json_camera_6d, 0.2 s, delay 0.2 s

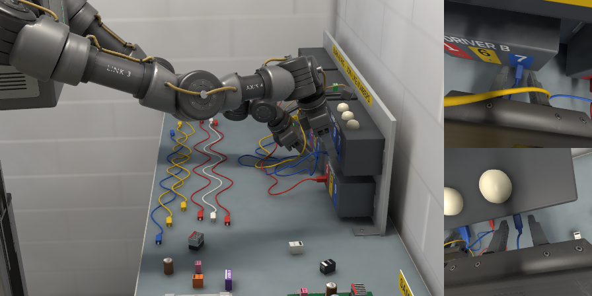R 263 0 1511, 39 80 45, 2 48 -87, 37. L 252 15 1813, 65 64 42, 3 53 -85, 37. Base. Camera 813, -2 -91 -41
{"right": {"position": [0.263, 0.000, 1.511], "rotation": [0.919, -0.353, -0.175, 0.019, 0.484, -0.875], "gripper": 0.037}, "left": {"position": [0.252, 0.015, 1.813], "rotation": [0.759, -0.563, -0.325, 0.028, 0.528, -0.849], "gripper": 0.037}, "base": [0.000, 0.000, 0.000]}

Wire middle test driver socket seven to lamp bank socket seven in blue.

{"right": {"position": [0.259, -0.009, 1.506], "rotation": [0.919, -0.353, -0.175, 0.019, 0.484, -0.875], "gripper": 0.037}, "left": {"position": [0.245, 0.009, 1.807], "rotation": [0.760, -0.560, -0.331, 0.019, 0.528, -0.849], "gripper": 0.037}, "base": [0.000, 0.000, 0.000]}
